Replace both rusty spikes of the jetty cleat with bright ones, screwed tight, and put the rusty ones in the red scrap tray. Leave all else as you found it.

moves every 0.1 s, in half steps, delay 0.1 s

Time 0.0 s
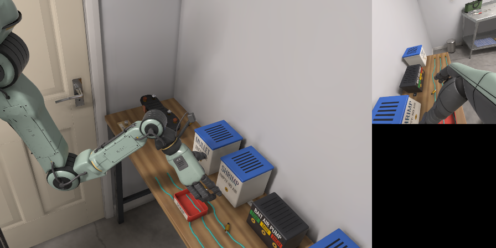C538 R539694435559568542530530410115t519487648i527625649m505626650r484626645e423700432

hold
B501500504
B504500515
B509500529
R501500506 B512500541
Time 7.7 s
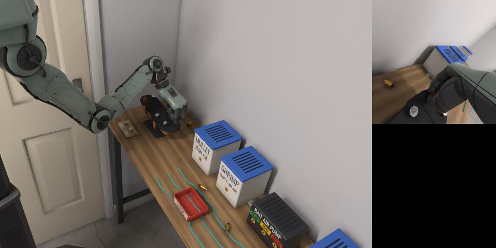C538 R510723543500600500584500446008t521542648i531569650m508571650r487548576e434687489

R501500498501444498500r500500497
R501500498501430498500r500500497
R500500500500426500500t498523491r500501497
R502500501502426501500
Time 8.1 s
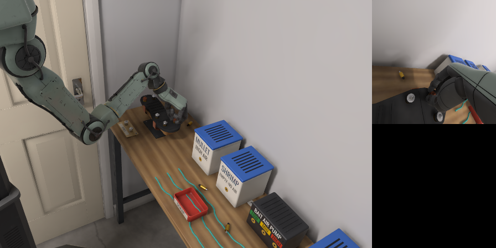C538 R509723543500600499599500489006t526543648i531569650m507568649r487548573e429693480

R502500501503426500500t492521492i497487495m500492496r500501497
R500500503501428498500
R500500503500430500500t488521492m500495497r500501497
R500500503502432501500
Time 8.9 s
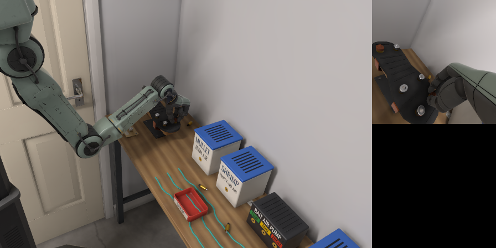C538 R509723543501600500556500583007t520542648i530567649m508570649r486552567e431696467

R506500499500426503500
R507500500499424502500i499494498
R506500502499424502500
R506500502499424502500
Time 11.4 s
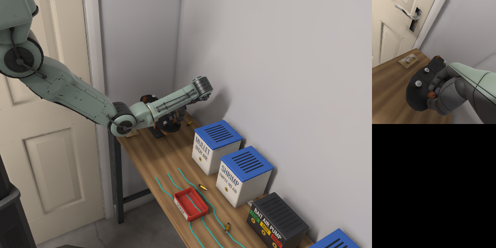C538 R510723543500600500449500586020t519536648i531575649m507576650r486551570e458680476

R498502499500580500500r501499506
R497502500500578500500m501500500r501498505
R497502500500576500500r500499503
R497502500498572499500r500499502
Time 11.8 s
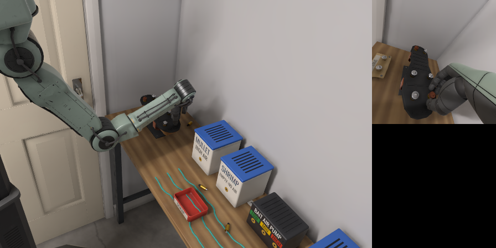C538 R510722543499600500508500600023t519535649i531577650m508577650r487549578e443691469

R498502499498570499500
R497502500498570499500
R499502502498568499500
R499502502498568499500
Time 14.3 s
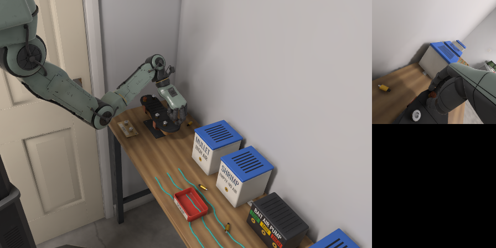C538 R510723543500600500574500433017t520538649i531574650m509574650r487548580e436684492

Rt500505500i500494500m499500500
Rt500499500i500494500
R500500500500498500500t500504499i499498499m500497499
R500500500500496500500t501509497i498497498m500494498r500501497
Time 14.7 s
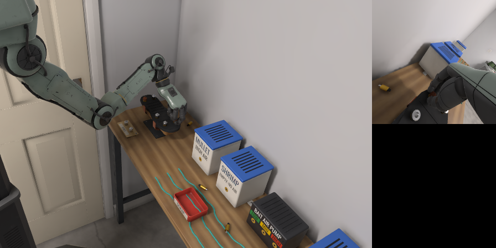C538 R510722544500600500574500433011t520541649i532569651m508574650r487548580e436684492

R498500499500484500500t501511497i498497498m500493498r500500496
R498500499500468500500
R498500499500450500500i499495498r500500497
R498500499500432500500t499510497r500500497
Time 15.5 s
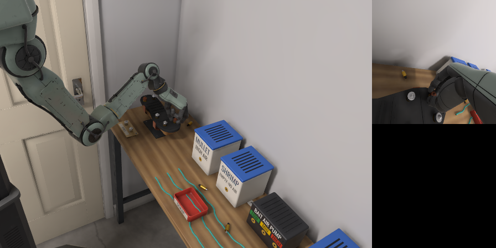C538 R509723543499600499600501497009t521542648i531569650m508572650r487548573e428694477

R501498498502430501500i499494498r500501497
R501500498502430501500r500501497
R501500498503432500500
R503498500503432500500
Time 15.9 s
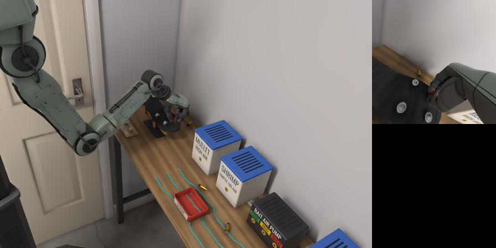C538 R509723543500600499587501550009t520542649i531568650m508572650r487550569e428697469

R503498500502432501500r500502499
R503500500502432501500
R504500501502432501500
R504498501500430503500
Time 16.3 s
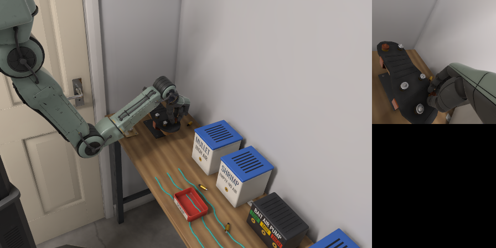C538 R509723543501600500550500587009t520542649i531568650m508571650r487552567e433695467

R504500501499426502500
R504500501500424500500
R504498501502422501500t498514495
R503498502500420503500
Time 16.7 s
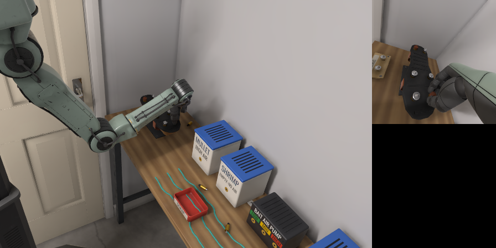C538 R510723542501600500496500600009t521542649i531568650m508571650r487552567e445690470

R505500504499420502500
R505498504499420502500
R504498505499420502500
R504498505499426502500
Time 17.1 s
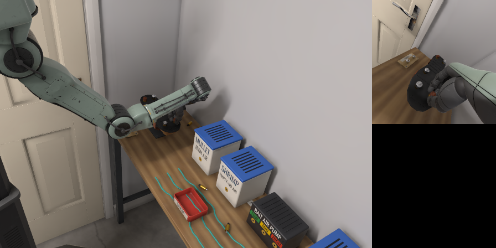C538 R510723542501600500439500579009t521542648i531568650m508571650r487552567e459678478

R502498504499440502500
R502498504499458502500
R501498506500478500500t497513496
hold
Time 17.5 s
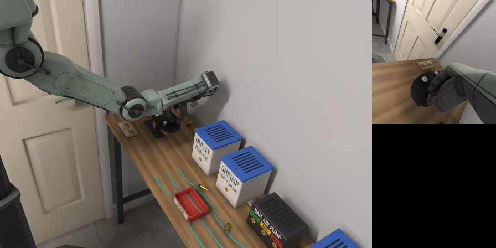C538 R510723542500600500410500544009t521542648i531569650m508571650r487552567e468665487

hold
Rt497509497i499496499m500496498
Rt499503499i500499499m500499499
R501498506499506502500t500499500i500501500m500501500
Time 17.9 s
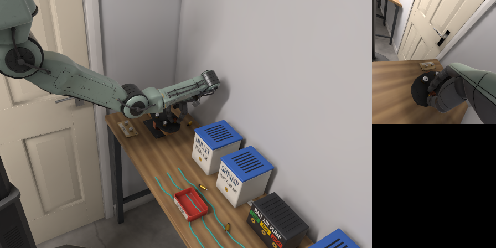C538 R510723542500600501409500541009t521542648i531569650m508571650r487552567e469664487

R500498503499514502500
R500498503500526500500t499499500i500501500m500501500
R499500502498538499500m500501500
R498500499500554500500t499497500i499503500m500504500
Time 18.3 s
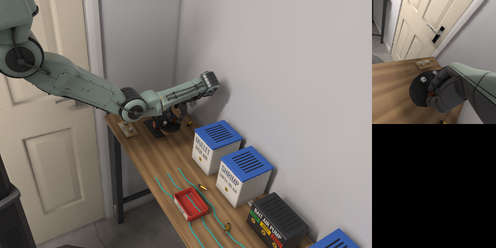C538 R510722543500600500416500554014t521539649i532571650m508573650r487552567e467667485

R498500499500570500500t499496500i499506500m500504500r500498504
R498500499500576500500t499495500i499507500r500498506
R498500499500578500500t499498500i500504500r500499506
R498502499500580500500i500501500r500499507
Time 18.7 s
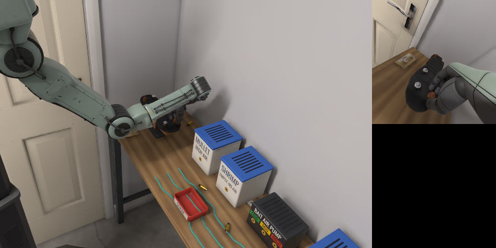C538 R510722543500600500455501589023t520535649i531577650m508576650r487550572e458680477

R498502499500578500500t500501500i500499500r500499506
R498502499500576500500r500498505
R497502500501576498500r500499503
R497502500501574498500
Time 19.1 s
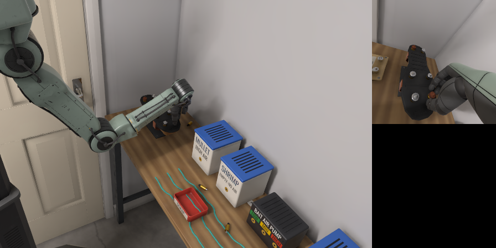C538 R510722543499600500514500599022t520535649i531577650m508577650r487549579e444691469

R497500500500572500500
R499500502498572499500
R499502502498570499500
R499502502498568499500
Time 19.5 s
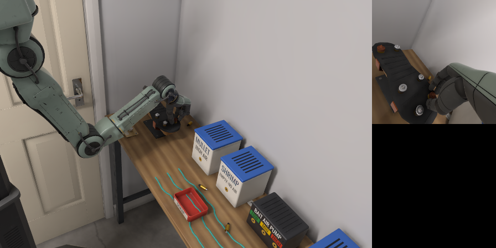C538 R510722543500600500565500576022t520535649i531577650m508577650r487548580e432696467

R499502502498568499500
R499502502498568499500
R500502503497570500500
R500500503497572500500
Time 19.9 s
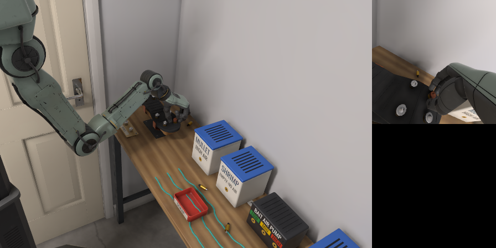C538 R509722543500600501595500532022t520535649i531577650m508577650r487548580e427697469

R500502503497576500500
R500502503497578500500
R499500502497578500500
R499500502497578500500
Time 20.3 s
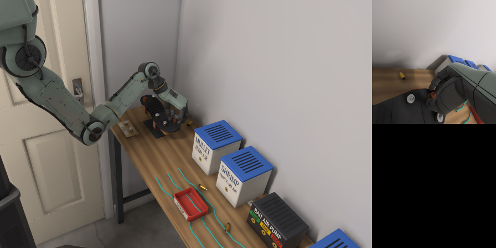C538 R510722543500600501597500475022t520535649i531577650m508577650r487548580e429693479

R499500502497564500500
R500500500497544500500
R500500500499524502500
R500498500499512502500
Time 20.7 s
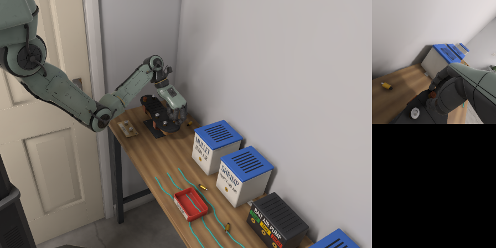C538 R510722544501600501577500437022t520535649i531577650m508577650r487548580e434686490

R500500500499506502500
hold
R500500500
hold
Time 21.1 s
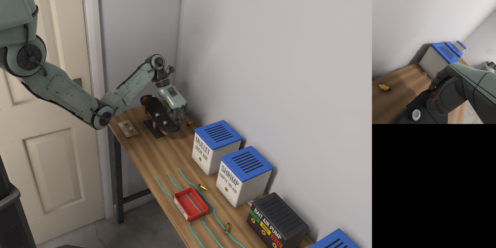C538 R510722544500600500575500434022t520535649i531577650m508577650r487548580e435684492

Rt500502500i500499500m500499500
Rt500505500i500495500m500495500
Rt500505500
Rt500505500i500495500m500495500
R500500500500498500500t500505500i500495500m500499500
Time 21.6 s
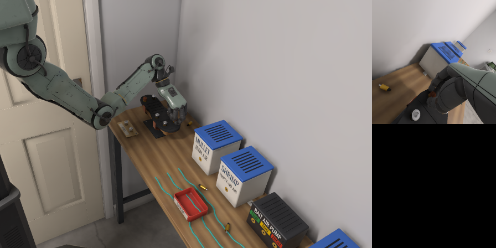C538 R510722543500600500575500434014t520540649i531573650m508573650r487548580e436684492

Rt500500499i500495500
hold
R500500500500498500500t500506498i499498499m500496499
R499500502500494500500t501512497i499496498m499494498r500500497
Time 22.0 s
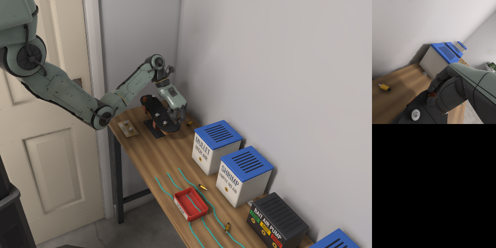C538 R510722543500600500576500435013t520539648i531569651m508573650r487548580e435685492

R497500500500484500500r500500496
R498498499500468500500
R500500497500448500500i499495498m500494497r500500497
R501500498500430500500t500511497i499494498m500493497r500500497
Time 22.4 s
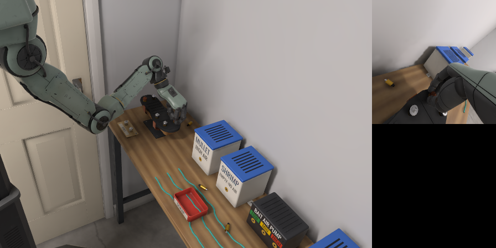C538 R509722543500600500584500445009t521542648i531570650m508572650r487548576e433687489

R501498498500424500500t499513496r500500497
R501498498501424498500i499494498r500501497
R501500498503426500500t499514496r500501497
R501500498502426501500r500501497
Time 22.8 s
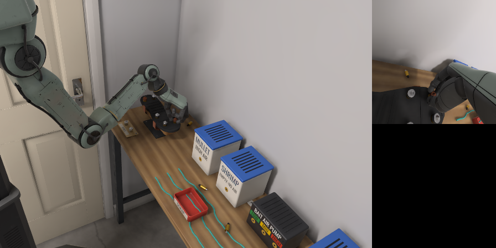C538 R509722543500600499600500506009t521542648i531569650m508571650r487549572e428694477

R501500498502428501500
R503500500503430500500r500501497
R503500500503432500500
R503500500500432500500
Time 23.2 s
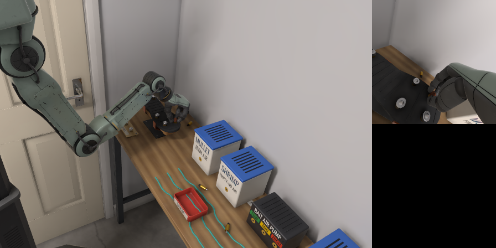C538 R509722543500600500582500558009t521542649i531569650m508571650r487550569e428697468

R503500500500430500500r500501499
R504500501502428501500
R504500501502428501500
R504500501500428503500
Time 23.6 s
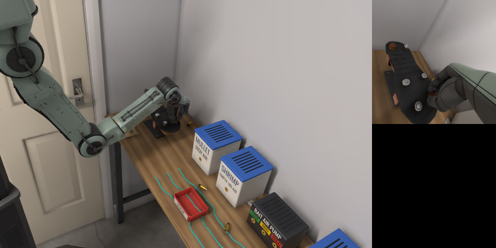C538 R509722543501600499546500589009t521542649i531569650m508571650r487551567e434695467

R503500502500426503500
R503500502500424503500
R503498502500422503500
R503500502499420502500
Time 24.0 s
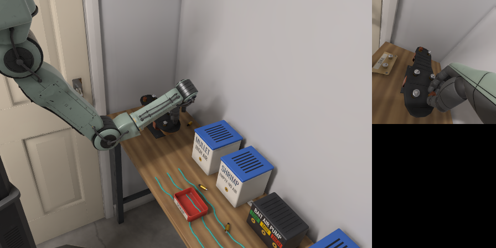C538 R510722542500600500483500599009t521542649i531569650m508571650r487551567e447689470

R505500504499420502500t498514495
R502500504499420502500
R502498504499422502500
R502498504499432502500
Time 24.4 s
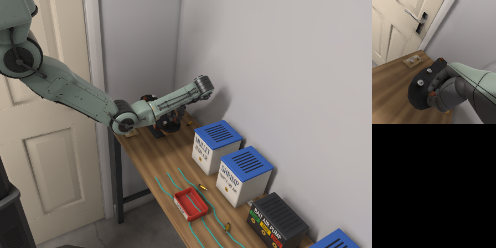C538 R510722542501600500429500571008t521542648i531569650m508571650r487551567e461676479

R501498506499448502500
R499498504499466502500t497513496
hold
R499498504500496500500
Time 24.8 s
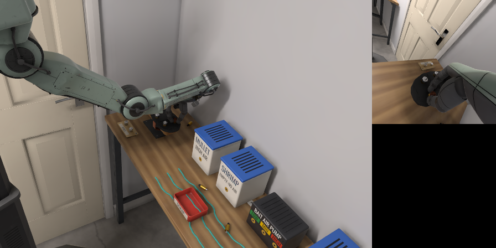C538 R510722542500600500410500543008t521542648i531569650m508571650r487551567e468665487

hold
hold
Rt498507498i499497499m500497499
R499498504497502500500t501500500i500501500m500499500
R499498504499508502500t500499500m500501500
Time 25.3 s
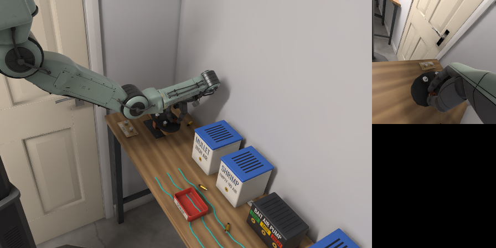C538 R510722542500600501409500542009t521542649i531569650m508571650r487551567e468665487

R499500504500514500500i500501500
R499500502500524500500t499500500m500502500
R498500499499538502500t499500500i500501500m500502500
R500500500499556502500t499496500i500505500m500505500r500500501
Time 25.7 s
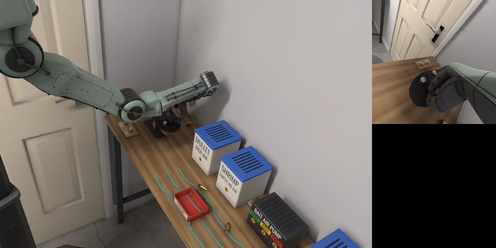C538 R510722543500600500416500555014t521539649i532571650m508572650r487551567e467668485

R498500499500570500500t499496499i499506500r500498506
R497500498500576500500t499496499
R497500498500578500500t499498500r500499506
R498500499500580500500t499500500i500500499r500499507
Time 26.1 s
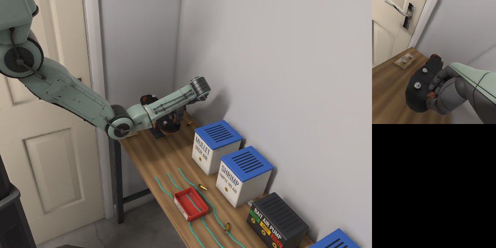C538 R510722543500600500457500590023t520535648i531577650m508577650r487549573e457680476

R498502499500578500500i500499500r500499506
R497502500500576500500
R499502502501576498500r500500502
R499500502500574497500
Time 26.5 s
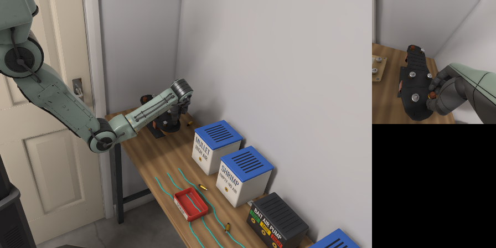C538 R510722543499600500516500599022t519535648i531577650m508577650r487548579e443691469

R497500500498572499500
R499502502500570500500
R499502502498568499500
R499502502498568499500
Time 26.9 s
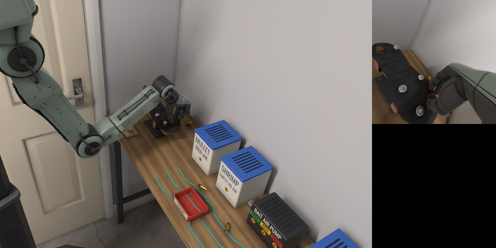C538 R510722543499600501561500579022t519535648i531576650m508577650r487549580e432696467

R499502502498568499500
R499500502498568499500
R499500502497568500500
R500502503497570500500
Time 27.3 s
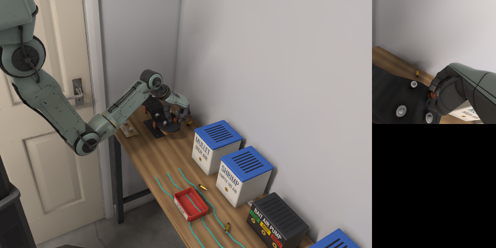C538 R509722543500600501595500531022t519535648i531576650m508577650r487549580e427696470

R500502503497574500500
R500502503497578500500
R500502503497580500500
R499500502497576500500
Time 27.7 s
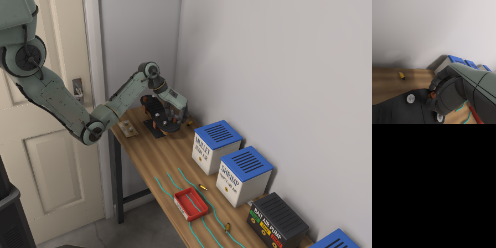C538 R510722543500600501597500474022t519535648i531576650m508577650r487549580e429693479

R499498502497560500500
R500498500497540500500
R500500500499524502500
R500500500499512502500
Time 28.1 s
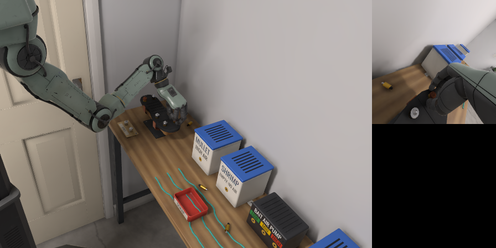C538 R510722543501600500578500438022t519535648i531576650m508577650r487549580e434686490

hold
hold
Ri500498500m500499500
Rt500504500i500495500m500495500
Ri500495500
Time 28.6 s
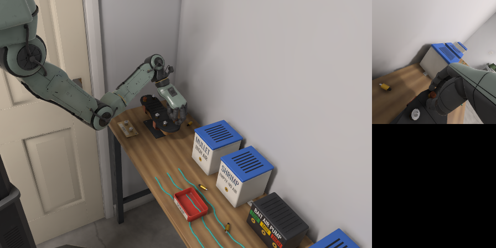C538 R510722543500600500576500435021t519535648i531576650m508577650r487549580e435685491

Rt500504500i500494500m500495500
Rt500504500i500494500m500495500
R498500499i500494500m500500499
R498500499500498500500t500499500i500498499m500499499
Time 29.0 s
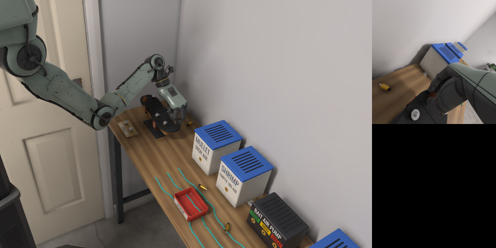C538 R510722543500600500576500435012t520540649i531570651m508572651r487549580e435685491

R498500499500492500500t500505498i499497498m500497498r500500499
R498500499500478500500t501509497i499495497m500494498r500500496
R500500500500464500500t501510497
R498500499500444500500t500508498m500496499r500500496
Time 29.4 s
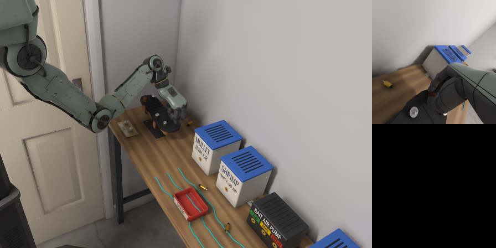C538 R510722543500600500584500445010t520541648i531569650m508571649r487549577e434686489

R498500499502428501500t500510497i498494498r500500497
R498500499502422501500m500495498r500500497
R498500499501424498500t500512497i498493498m500494498r500500497
R500500497501426498500r500501497
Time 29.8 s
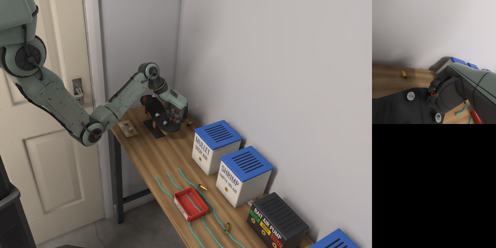C538 R509722543499600499600501496009t520541648i531569650m508571650r487549573e429693478

R501500498502428501500r500501497
R501500498502430501500t500512496r500501497
R501500498503432500500
R501500498502432501500r500501498
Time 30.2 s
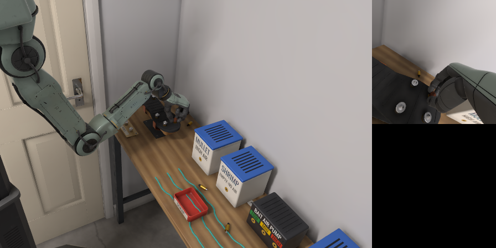C538 R509722543500600499587500550009t520541648i531569650m508570650r487550570e428696469

R501500498502430501500
R501500498502430501500
R501500498500430500500r499501499
R503500500500428500500
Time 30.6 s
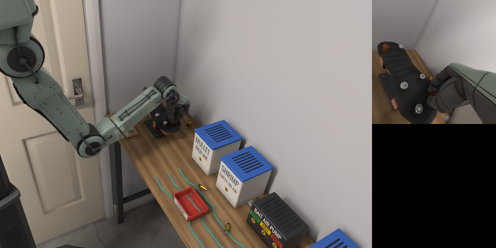C538 R509722543500600500549500587009t520541648i531569650m508570650r487551568e433696467

R503500500500424503500
R503500500500422503500
R503500500500420503500
R502500501499420502500
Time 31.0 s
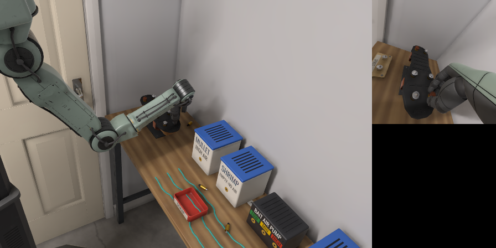C538 R510722543501600500492500600009t521541648i531569650m508570650r486552567e444690469

R502500501499420502500
R502500501499420502500
R502500501499420502500t498512496
R502500501499424502500
